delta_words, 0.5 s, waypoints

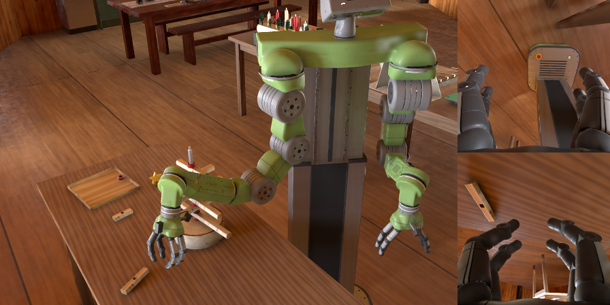R -247 975 1108, -18 95 -25, 79 -1 -61, 40, tips 18 -28 147, 18 28 147, -18 27 146, -18 -28 146. L 506 1041 1194, 0 100 0, -100 0 -4, 126, tips 18 74 147, 18 -74 147, -18 -74 147, -18 74 147. Base. Camera 1131, -3 48 88, 100 6 0

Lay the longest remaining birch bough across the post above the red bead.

R left 112 down 109 away 95 tipaway 15 ccw 7 tipright 10 open 1t500500500i500500500m500500500r500501500 L right 0 B500500500
